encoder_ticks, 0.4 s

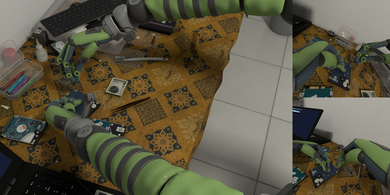R joints -12 74 -20 39 -110 -34 118, 933 8 797, 17 49 -85, 85 36 38, 0, tips 16 38 146, 23 48 144, 7 54 144. L joints 10 67 21 62 52 5 -32, 915 59 759, 23 -79 -57, -95 -30 4, 0, tips 15 -32 146, 20 -51 144, 0 -32 81. Torso joints 312. Camera 531 489 1453, 24 -58 -78, -92 -38 0
1907,2893,1817,2490,802,1660,3386,0,16,38,146,23,48,144,7,54,144,2164,2811,2283,2759,2636,2107,1687,0,15,-32,146,20,-51,144,0,-32,81,312

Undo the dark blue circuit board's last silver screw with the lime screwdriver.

1898,2879,1813,2511,804,1672,3390,0,17,56,143,22,42,142,6,37,135,2165,2813,2285,2759,2634,2105,1684,0,12,-31,146,20,-51,144,0,-33,81,311
